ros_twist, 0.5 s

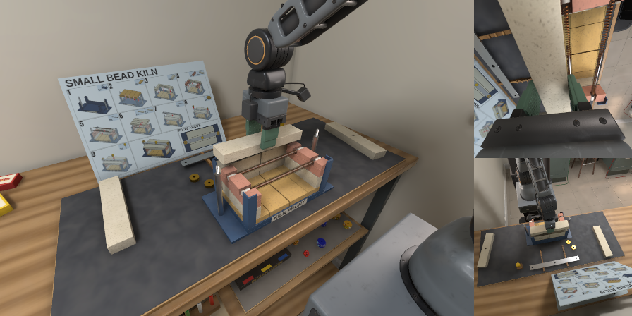R 461 79 159, 0 4 -100, -100 0 0, 47. Base. Camera 109 361 410, 70 -43 -57, -53 -85 -1

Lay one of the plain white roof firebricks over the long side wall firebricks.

twist: {linear: {x: 0.003, y: -0.006, z: -0.026}, angular: {x: -0.04, y: 0.00, z: -0.02}}
gripper: {position: 0.034}
cmd_vel: {linear: {x: 0.000, y: 0.000}, angular: {z: 0.000}}
